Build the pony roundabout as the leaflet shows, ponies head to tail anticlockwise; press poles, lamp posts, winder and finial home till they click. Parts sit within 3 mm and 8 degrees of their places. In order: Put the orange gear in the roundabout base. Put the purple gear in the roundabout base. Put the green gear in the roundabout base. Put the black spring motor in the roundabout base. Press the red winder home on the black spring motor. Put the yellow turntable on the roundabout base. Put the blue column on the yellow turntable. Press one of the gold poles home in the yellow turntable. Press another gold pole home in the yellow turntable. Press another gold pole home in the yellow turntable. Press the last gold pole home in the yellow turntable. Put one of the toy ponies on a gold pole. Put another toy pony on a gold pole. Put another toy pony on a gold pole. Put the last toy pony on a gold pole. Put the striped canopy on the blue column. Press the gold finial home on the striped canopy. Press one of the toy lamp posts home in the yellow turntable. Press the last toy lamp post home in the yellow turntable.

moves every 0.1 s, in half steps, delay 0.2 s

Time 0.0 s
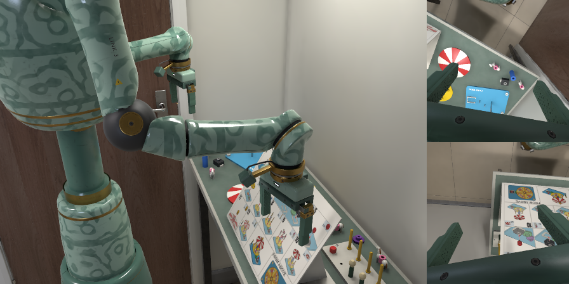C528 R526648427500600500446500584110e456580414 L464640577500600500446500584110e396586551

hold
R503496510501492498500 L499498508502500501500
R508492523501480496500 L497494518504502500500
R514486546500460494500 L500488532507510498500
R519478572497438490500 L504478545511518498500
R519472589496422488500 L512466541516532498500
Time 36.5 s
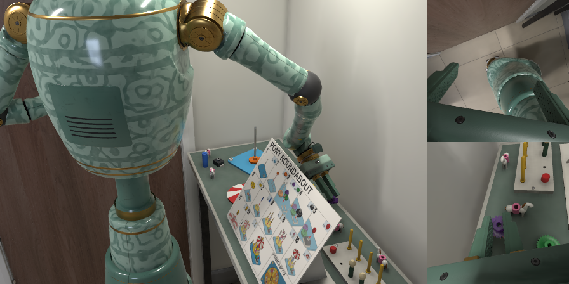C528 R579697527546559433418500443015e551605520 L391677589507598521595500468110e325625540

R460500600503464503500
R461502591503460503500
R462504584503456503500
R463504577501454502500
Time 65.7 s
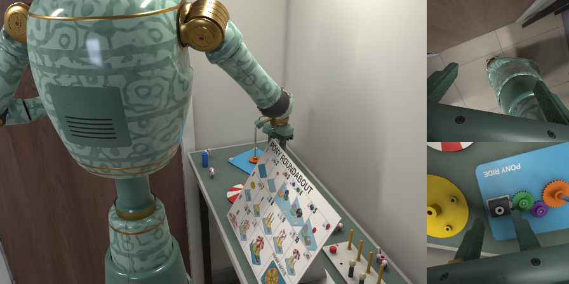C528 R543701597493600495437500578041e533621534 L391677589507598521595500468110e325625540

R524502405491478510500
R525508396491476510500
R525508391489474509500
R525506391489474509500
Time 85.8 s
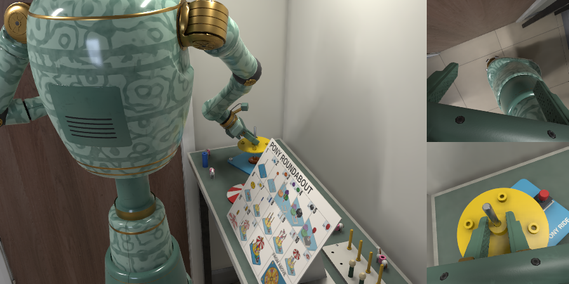C528 R528697618572568510514500401024e515608568 L391677589507598521595500468110e325625540

R499534498
R500522500
R500510500500500500510
R500502500500500500507
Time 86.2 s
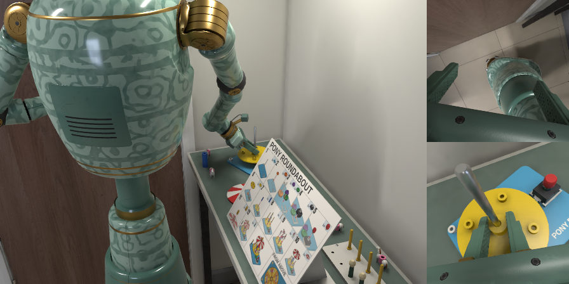C528 R528707618572568511514500401024e502615567 L391677589507598521595500468110e325625540

hold
hold
hold
hold
R496494500
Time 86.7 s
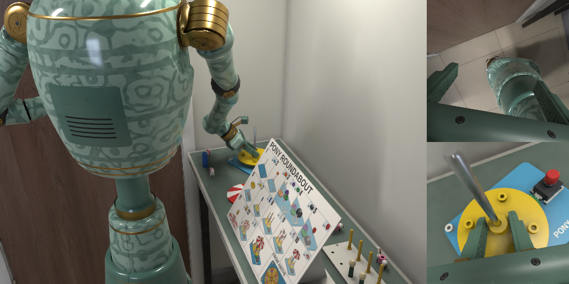C528 R528709618572568511514500401031e499616566 L391677589507598521595500468110e325625540

R490488498
R477472497
R463454494
R442448492499496503500e542472512
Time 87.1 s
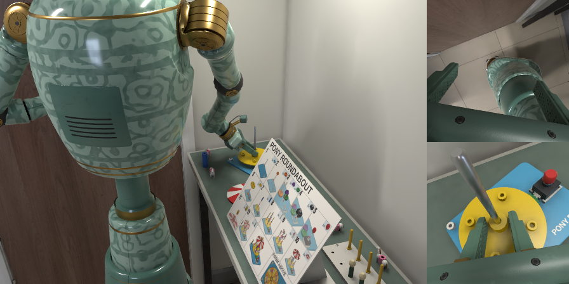C528 R526707618572568511514500401031e501615566 L391677589507598521595500468110e325625540

R424452489499490503504e525476513
R404468485498484505500e504488509
R390486482497478508505
R384496483497474508500
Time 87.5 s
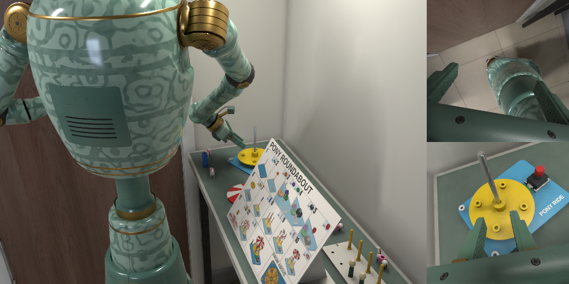C528 R512696616570570515520500402035e510610569 L391677589507598521595500468110e325625540

R384504483497472508500
R385514482497472508500
R393518485497474508500
R421514488496482506500e455508502
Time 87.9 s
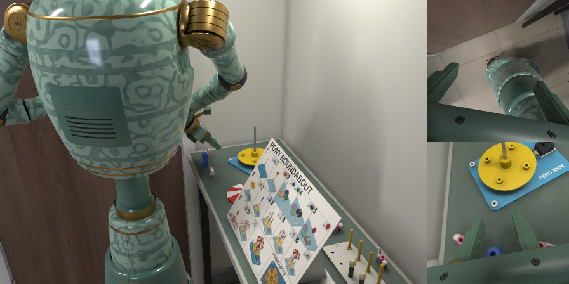C528 R486696612561574526539500408040e505611569 L391677589507598521595500468110e325625540

R454508494499490503503e470502502
R480504498
R495502498499498503500
hold
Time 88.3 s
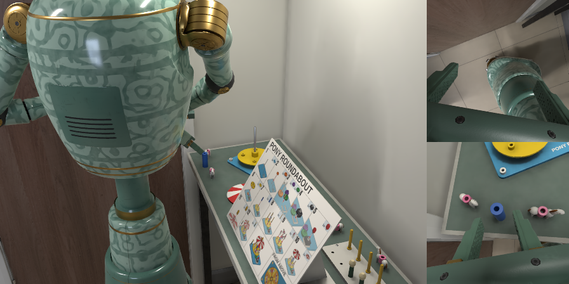C528 R471699610556577532550500413043e495614569 L391677589507598521595500468110e325625540

R502500499500500500500
hold
hold
R500498500
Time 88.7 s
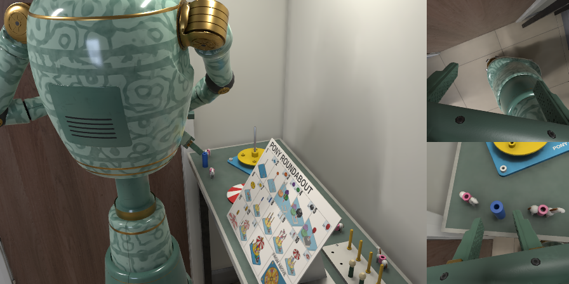C528 R471699610555577532550500414043e495614569 L391677589507598521595500468110e325625540

hold
hold
R505506502500500500497
R511514506500500500492
R520524511
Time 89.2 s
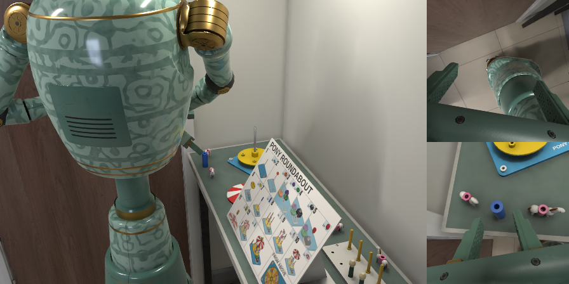C528 R471699610555577532550500414043e495614569 L391677589507598521595500468110e325625540

R526532515500500500496
R525532513
R520528511
R512518508
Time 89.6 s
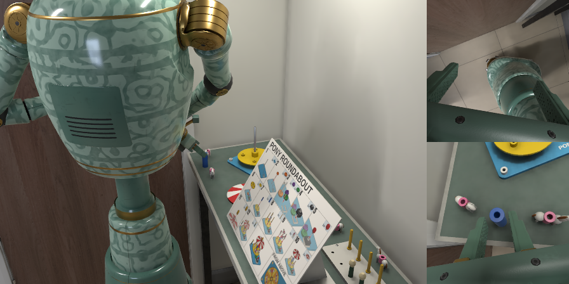C528 R476705613555577532550500413031e493615568 L391677589507598521595500468110e325625540

R506508504
hold
hold
R499500498502500499479
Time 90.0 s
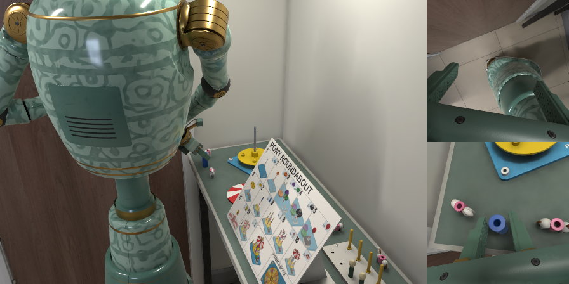C528 R478709614555577532550500413031e491616567 L391677589507598521595500468110e325625540

hold
R500500500500500500500
hold
hold
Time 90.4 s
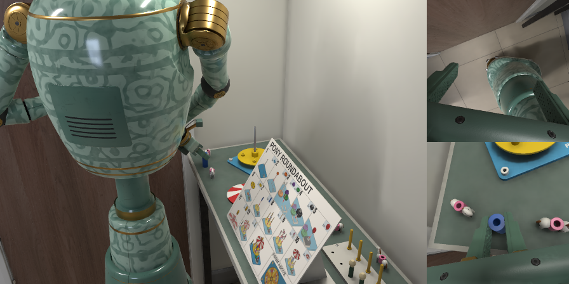C528 R478709614555577533550500414019e491616567 L391677589507598521595500468110e325625540

hold
R500492500
R502482499
R504460498
R510438498e554470520
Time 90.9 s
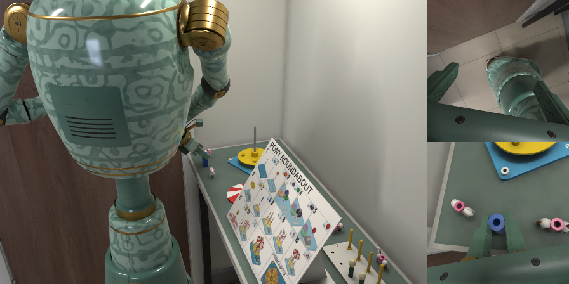C528 R478708614555577532550500414019e492616567 L391677589507598521595500468110e325625540

R533422497500502500500e577458521
R558414497
R574416501
R584420503
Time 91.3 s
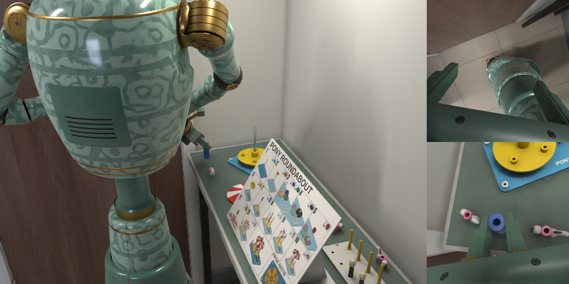C528 R481696614555577533550501413019e504610571 L391677589507598521595500468110e325625540

R591428509
R595434513
R598436515
R597438513
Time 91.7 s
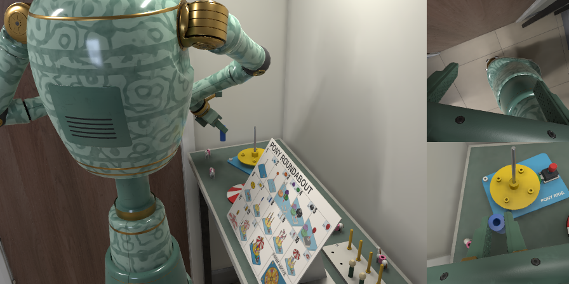C528 R499679614555577532550501413019e525599570 L391677589507598521595500468110e325625540

R589448514e560448472
R577462512
R551488508
R528514503
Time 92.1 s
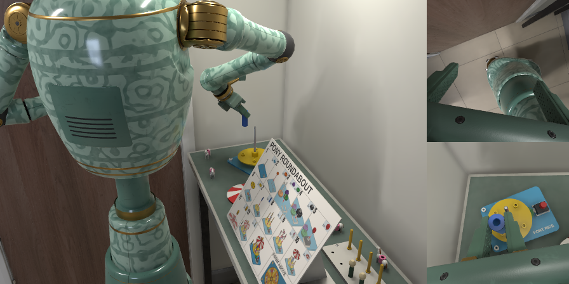C528 R520666617555577532550500413019e541587563 L391677589507598521595500468110e325625540

R509520501
R502512499
R500506500
hold
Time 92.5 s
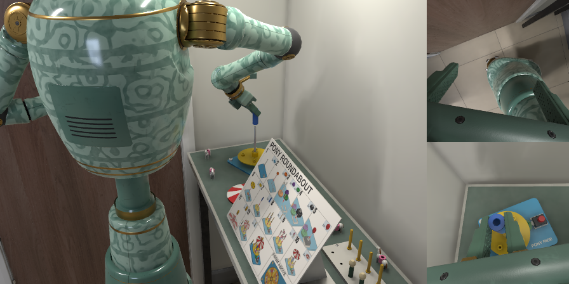C528 R527666619556577532550500413019e544586561 L391677589507598521595500468110e325625540

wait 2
R499500498
R497502499500498500500
R497504499
R499506498
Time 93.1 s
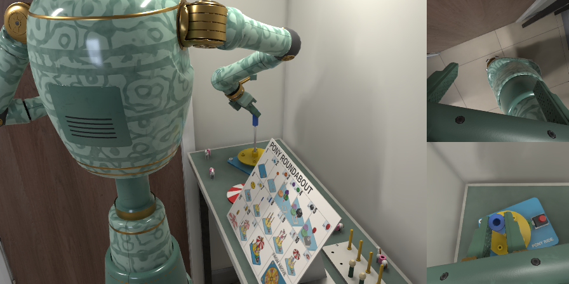C528 R527667619555577532550500413019e543586561 L391677589507598521595500468110e325625540

R500508500
R500510500
R500508500
R500506500
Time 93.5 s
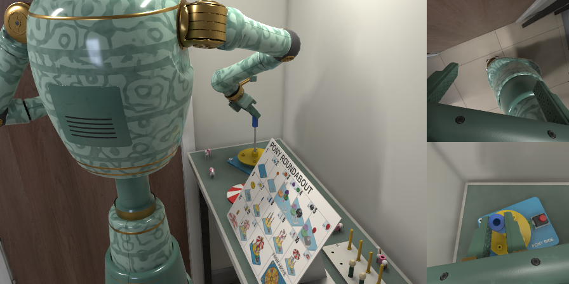C528 R527669619555577532550500414019e543587561 L391677589507598521595500468110e325625540

R500504500
R499502498
hold
hold
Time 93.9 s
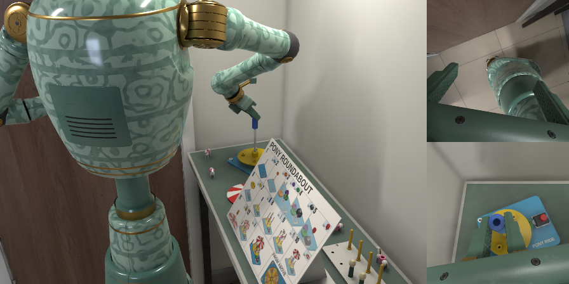C528 R527671619555577532550500414019e542588561 L391677589507598521595500468110e325625540

hold
R500506500
R500518500
R500534500
R500546500
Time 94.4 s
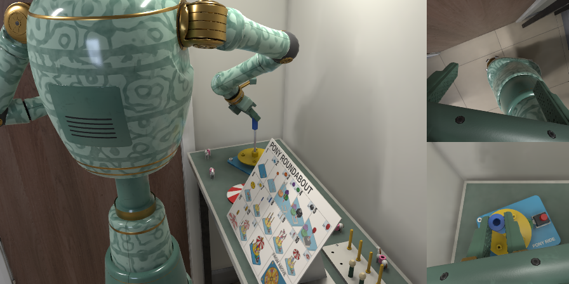C528 R527672619555577532550500414019e542588561 L391677589507598521595500468110e325625540

R500552500
R499554498
R499554498
R500554500
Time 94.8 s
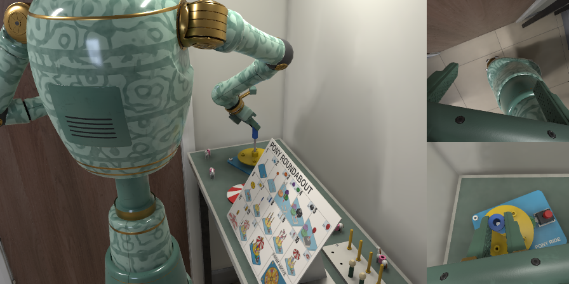C528 R527682619555577532550500413019e538594562 L391677589507598521595500468110e325625540

R500546500e475522507
R499536498
R498520501
R500510500500500500510
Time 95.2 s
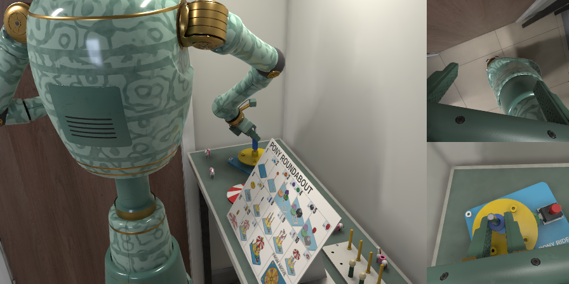C528 R527693619555577532550500414019e533600563 L391677589507598521595500468110e325625540

R499504498500500500509
hold
hold
hold
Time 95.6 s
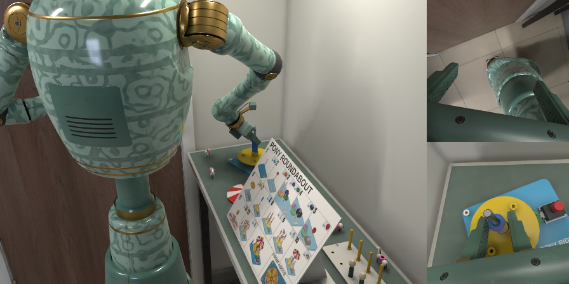C528 R527696618555577532550500414028e531602563 L391677589507598521595500468110e325625540

hold
R497492499
R491484495
R483468490
R477456486
R479460487
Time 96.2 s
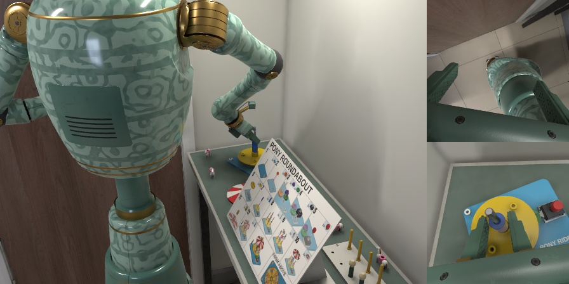C528 R526694618555577532550500414028e532601563 L391677589507598521595500468110e325625540

R485472491
R493486494
L500500500
R500498500
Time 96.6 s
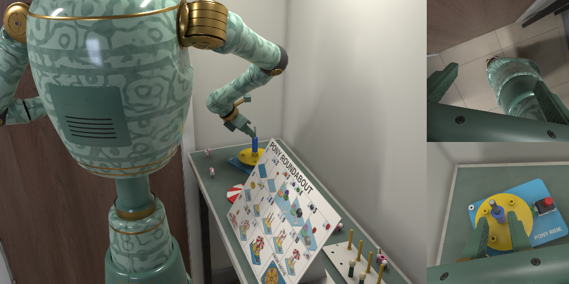C528 R522686615555577533550500414028e535598562 L391677589507598521595500468110e325625540

hold
hold
R497500499e502518484
Re504540463
Re504548453
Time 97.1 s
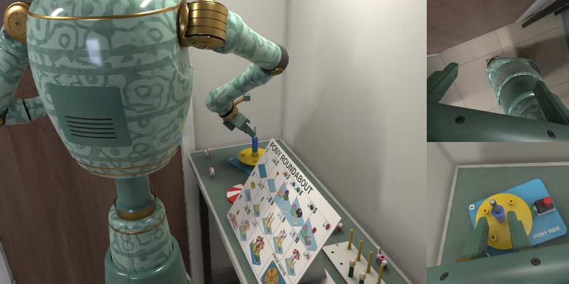C528 R521685615555577532550500414028e535598562 L391677589507598521595500468110e325625540

Re499548452
R502500499e493548453
Re487548454
Re483546455
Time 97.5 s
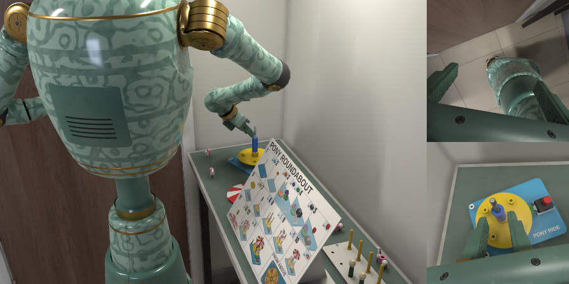C528 R521686615555577532550500413028e536607553 L391677589507598521595500468110e325625540

Re477546456
Re471544458
Re467542460
Re462540462
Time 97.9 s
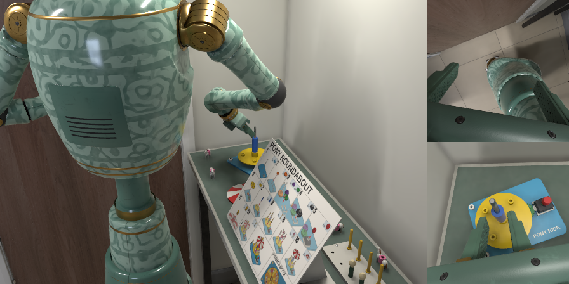C528 R521686615555577532550500413028e532617543 L391677589507598521595500468110e325625540

Re458538464
R500500500501498497500e453536466
Re449536468
R499500498500500500500e449530472
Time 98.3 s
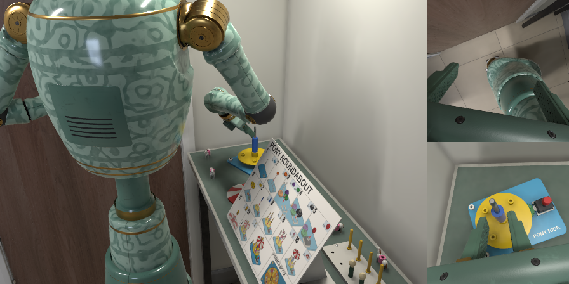C528 R521686615555577532550500413028e524626535 L391677589507598521595500468110e325625540

Re467518484
hold
hold
R497492493500502500500
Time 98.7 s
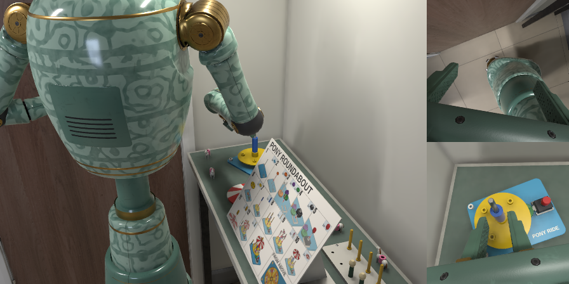C528 R521686615555577532550500414028e514632529 L391677589507598521595500468110e325625540

R494482481500506500500
R500470454499518503500
R509460429497528508500
R526460413496534511500
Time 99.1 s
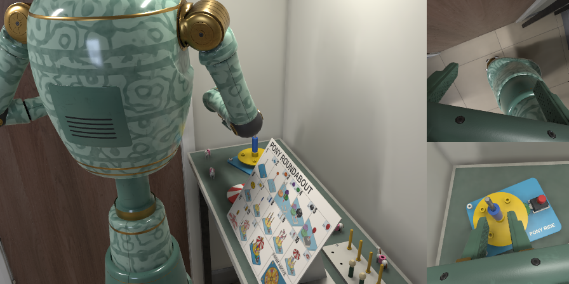C528 R521683612556577530547500412028e513633528 L391677589507598521595500468110e325625540

R544462409494538511500
R560464411495536513500
R572468415496532515500
R579472416497528514500
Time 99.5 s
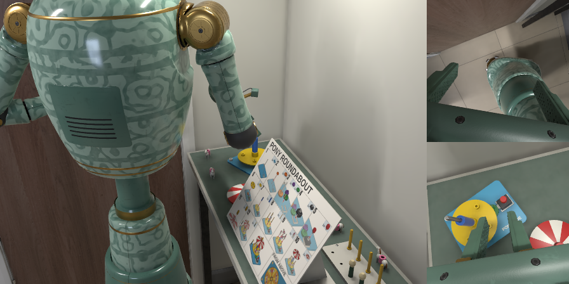C528 R528674593555583513523500403028e508636516 L391677589507598521595500468110e325625540

R581478415497524514497
R582484412497522514500
R579492410499520513500
R574500405500518511500
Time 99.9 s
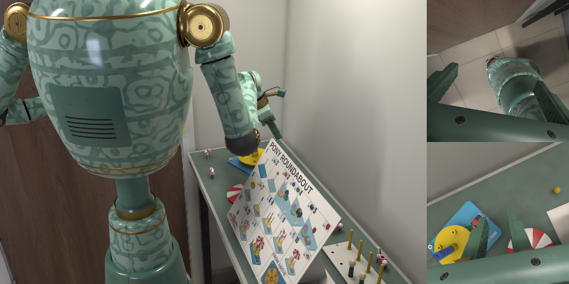C528 R545669575546589502503501400028e509635505 L391677589507598521595500468110e325625540

R569506403499516509500
R563512399499514509500
R560518396499512509500
R555522396501512508500e505464430
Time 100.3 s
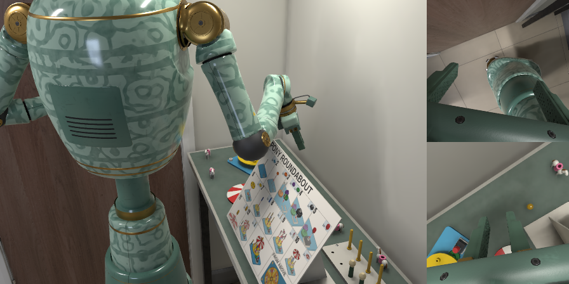C528 R561670553538592497490500400025e514631491 L391677589507598521595500468110e325625540

R551526395501512506500e496466436
R547528393501512506500e494466441
R545528391501512506500e492468447
R540528391501512506500e491470454
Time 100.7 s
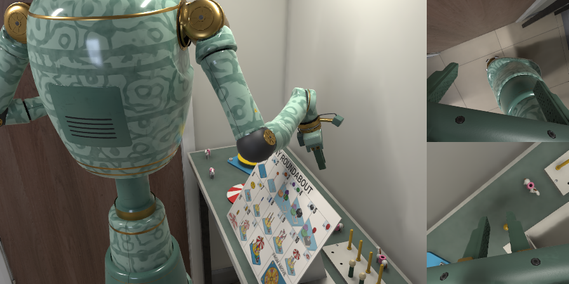C528 R573675530532595494481500402025e515623475 L391677589507598521595500468110e325625540

R538528390501512506500e492472460
R535528389503512507500e494474466
R532528388503514507500e496476471
R531526384503514507500e499478478
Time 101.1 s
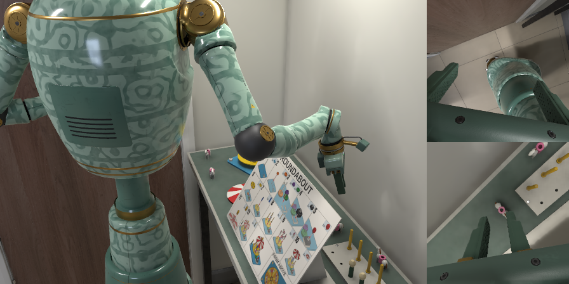C528 R581682506526596493472500404025e514616464 L391677589507598521595500468110e325625540

R527522386501514508500e504480483
R523520386502516510500e510482487
R521520387504516509500e515484494
R519518387504516509500e522486499
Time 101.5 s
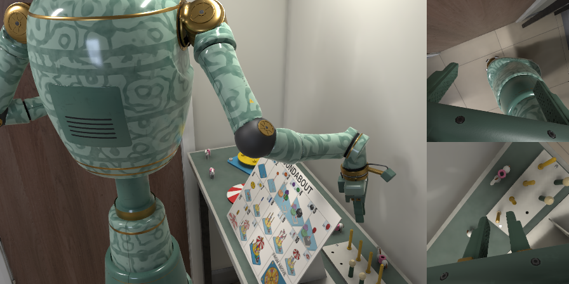C528 R588687480518598493462500408025e514611459 L391677589507598521595500468110e325625540

R515516393504514509500
R511510424502510506500
R505504456501508502500
R503502481
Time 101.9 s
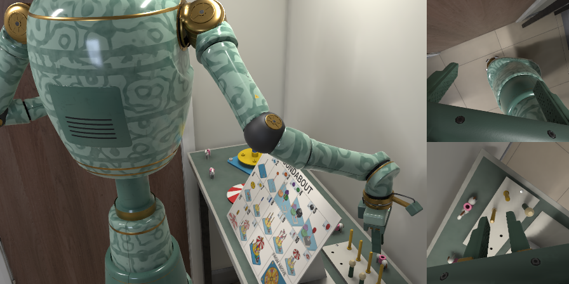C528 R591691456510599495452500412025e519608459 L391677589507598521595500468110e325625540

R500500496
hold
hold
R500508500498500501497
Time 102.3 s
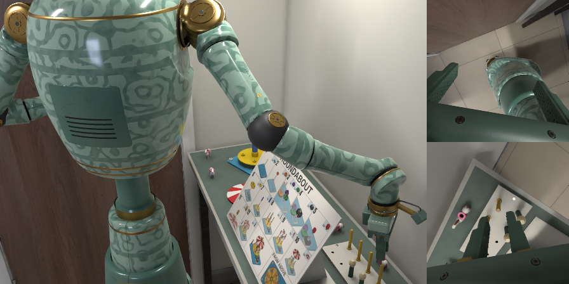C528 R592692452510599495449501414025e521607459 L391677589507598521595500468110e325625540

R501518497499500503495
R504532498
R506544498500500500496
R505542496
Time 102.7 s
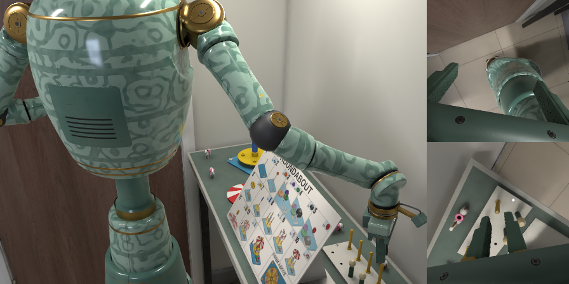C528 R592694452509599494449500414020e522607461 L391677589507598521595500468110e325625540

R504534498
R502522499
R500510500
R500504500
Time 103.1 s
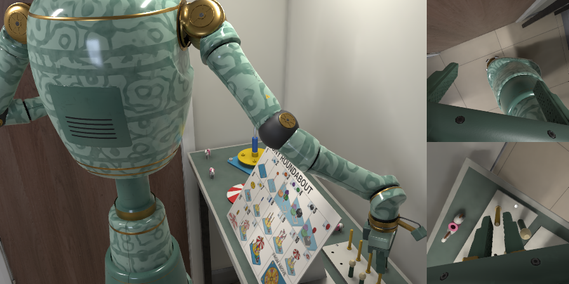C528 R593703451509599494450500414016e528611468 L391677589507598521595500468110e325625540

hold
hold
R500498500500500500484
hold
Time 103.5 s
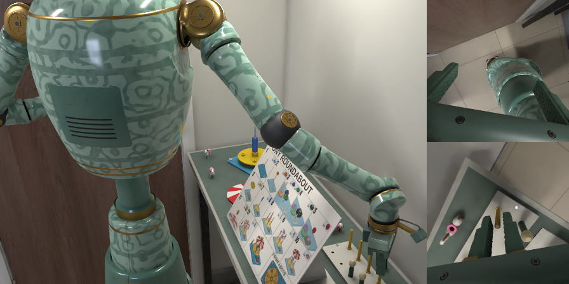C528 R593704451509599494450499414016e529611470 L391677589507598521595500468110e325625540

hold
hold
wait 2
R500496500
R500488500
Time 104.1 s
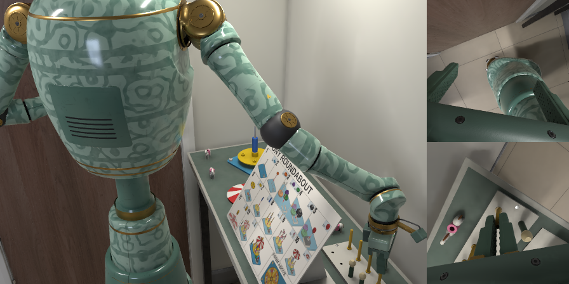C528 R593704451509599494450499414006e529611469 L391677589507598521595500468110e325625540

R500466500
R501444502500498500500
R505422511500496500500
R507410527500496500500
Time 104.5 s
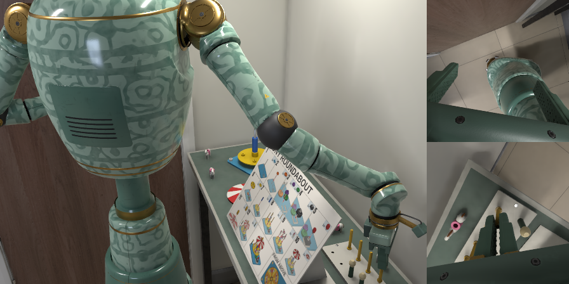C528 R593699451509599494450499414006e527610466 L391677589507598521595500468110e325625540

R497414554501494502500
R482430580502492504500e474494481
R469448596502494504500e472516497
R463460605503496503500e483514501
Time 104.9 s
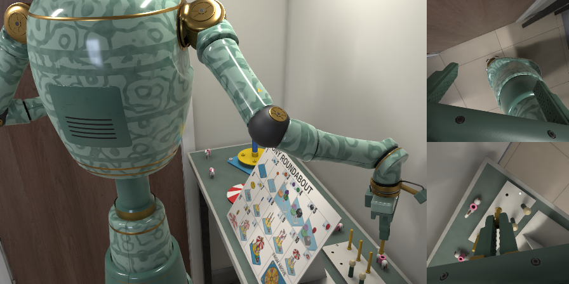C528 R593681460509599494453499412006e521603456 L391677589507598521595500468110e325625540

R456472610502496506500e494504501
R452480612503496507500e504502505
R451486613504496505500e510506509
R450490611502496506500e515508515
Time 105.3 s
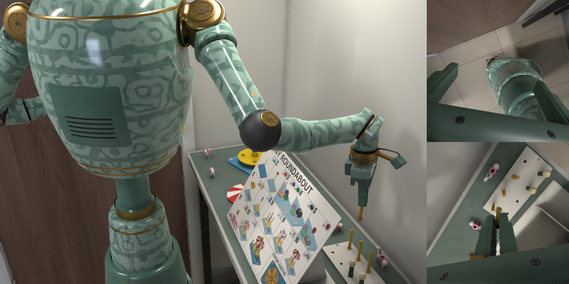C528 R585672483507600495456499410006e517605455 L391677589507598521595500468110e325625540

R448490612502496506500e522510521
R449492614502496506500e529510527
R446496613e534512533
R448496612503498503500e537514541
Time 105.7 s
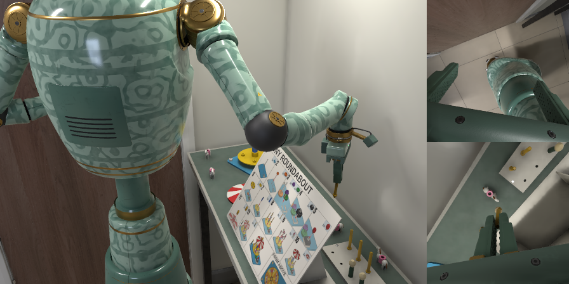C528 R574670507505600497459499409006e519606458 L391677589507598521595500468110e325625540

R447496610503496501500e542514547
R445498611e552506554
R445500611501498502500e554508564
R445502609501498502500e544518577
